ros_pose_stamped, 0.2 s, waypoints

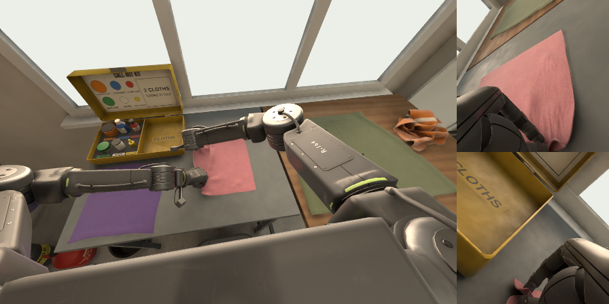R 556 79 13, 0 0 -100, 100 4 0, 0, tips 13 32 103, 14 46 104, 5 38 54, -9 35 49, -18 34 44. L 364 60 13, 1 0 -100, -47 88 0, 0, tips 13 -32 105, 14 -44 106, 5 -37 54, -9 -36 48, -18 -35 44. Base. Head -9 56. Camera 123 -10 596, 55 -8 -83, -15 -99 0
right_pose: {position: {x: 0.5560, y: 0.0787, z: 0.0127}, orientation: {x: -0.692, y: -0.722, z: -0.001, w: 0.001}}
right_gripper: {position: 0.0000}
right_thumb: {thumb_x: 0.0131, thumb_y: 0.0321, thumb_z: 0.1030}
right_index: {index_x: 0.0143, index_y: 0.0462, index_z: 0.1039}
right_middle: {middle_x: 0.0055, middle_y: 0.0377, middle_z: 0.0544}
right_ring: {ring_x: -0.0086, ring_y: 0.0352, ring_z: 0.0486}
right_little: {little_x: -0.0183, little_y: 0.0343, little_z: 0.0441}
left_pose: {position: {x: 0.3643, y: 0.0604, z: 0.0134}, orientation: {x: -0.240, y: 0.971, z: 0.001, w: 0.003}}
left_gripper: {position: 0.0000}
left_thumb: {thumb_x: 0.0126, thumb_y: -0.0319, thumb_z: 0.1048}
left_index: {index_x: 0.0143, index_y: -0.0441, index_z: 0.1058}
left_middle: {middle_x: 0.0053, middle_y: -0.0375, middle_z: 0.0540}
left_ring: {ring_x: -0.0087, ring_y: -0.0358, ring_z: 0.0484}
left_little: {little_x: -0.0182, little_y: -0.0347, little_z: 0.0438}
base: {forward: 0.0000, left: 0.0000, turn_left: 0.000}
head: {pan: -0.149, tilt: 0.981}

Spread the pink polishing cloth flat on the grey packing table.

right_pose: {position: {x: 0.5606, y: 0.0789, z: 0.0115}, orientation: {x: -0.692, y: -0.722, z: -0.001, w: 0.001}}
right_gripper: {position: 0.0173}
right_thumb: {thumb_x: 0.0121, thumb_y: 0.0166, thumb_z: 0.1045}
right_index: {index_x: 0.0123, index_y: 0.0619, index_z: 0.1054}
right_middle: {middle_x: 0.0055, middle_y: 0.0367, middle_z: 0.0599}
right_ring: {ring_x: -0.0086, ring_y: 0.0347, ring_z: 0.0517}
right_little: {little_x: -0.0173, little_y: 0.0328, little_z: 0.0477}
left_pose: {position: {x: 0.3626, y: 0.0641, z: 0.0119}, orientation: {x: -0.241, y: 0.971, z: 0.001, w: 0.003}}
left_gripper: {position: 0.0150}
left_thumb: {thumb_x: 0.0126, thumb_y: -0.0173, thumb_z: 0.1048}
left_index: {index_x: 0.0124, index_y: -0.0615, index_z: 0.1063}
left_middle: {middle_x: 0.0053, middle_y: -0.0364, middle_z: 0.0607}
left_ring: {ring_x: -0.0087, ring_y: -0.0338, ring_z: 0.0530}
left_little: {little_x: -0.0172, little_y: -0.0327, little_z: 0.0479}
